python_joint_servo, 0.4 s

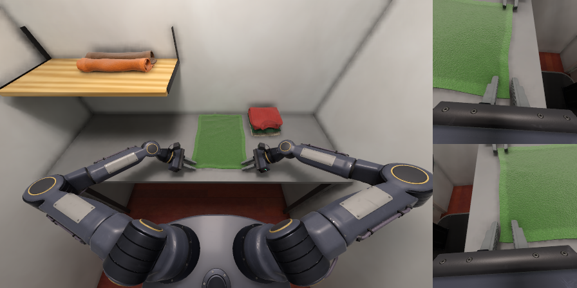R joints 61 58 59 111 -29 42 -82, 410 -142 818, 1 75 -66, 100 -1 1, 23. L joints 64 71 71 112 -50 49 -63, 412 117 818, 0 -75 -66, -100 0 -1, 23. Torso joints 462. Base. Head 0 52. Camera 46 0 1468, 61 0 -79, 0 -100 0
right.servo_j([1.070, 1.008, 1.030, 1.945, -0.508, 0.741, -1.433])
right.gripper.move(0.023)
left.servo_j([1.115, 1.236, 1.241, 1.957, -0.881, 0.855, -1.103])
left.gripper.move(0.023)
torso.move(0.462)
base.move(0.000, 0.000, 0.000)
head.move(0.000, 0.908)

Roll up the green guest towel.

right.servo_j([1.058, 1.008, 1.019, 1.938, -0.511, 0.743, -1.423])
right.gripper.move(0.013)
left.servo_j([1.104, 1.237, 1.233, 1.947, -0.882, 0.862, -1.096])
left.gripper.move(0.015)
torso.move(0.461)
head.move(0.002, 0.906)
